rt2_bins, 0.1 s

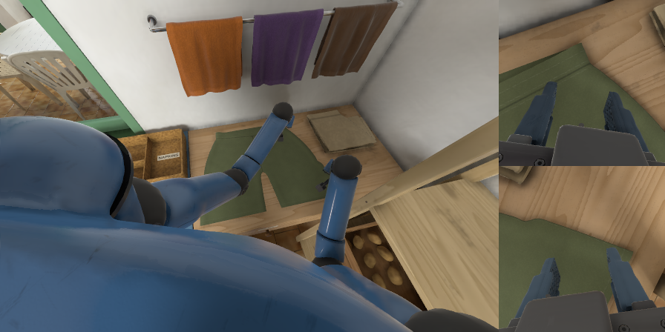R 528 -184 900, 43 -16 -89, -35 -94 0, 55. L 726 98 900, 57 2 -82, 4 -100 0, 55. Base. Head 22 60. Camera 92 25 1537, 46 19 -87, 37 -93 0

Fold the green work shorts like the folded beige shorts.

0 128 124 121 129 131 124 107 136 129 121 128 129 128 106 128 128 128 128 128
